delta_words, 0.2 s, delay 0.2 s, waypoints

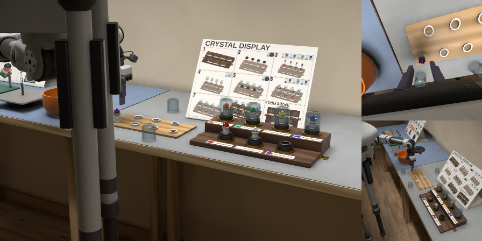R -219 468 1754, 0 100 1, 87 0 -50, 42. Base. Camera 1355, 0 29 96, 100 0 0

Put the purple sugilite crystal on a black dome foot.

R right 1 down 41 tipright 1 B501500500
